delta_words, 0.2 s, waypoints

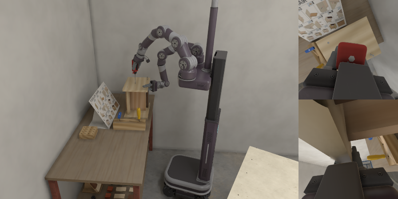R -46 861 1921, -87 0 -49, 0 100 0, 22. L -121 694 1993, -32 91 26, 66 1 75, 46. Base. Camera 1908, 0 45 89, 100 0 0

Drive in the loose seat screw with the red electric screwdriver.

R right 1 up 2 tipaway 1 close 22 L right 1 down 6 cw 1 close 10 B500500500
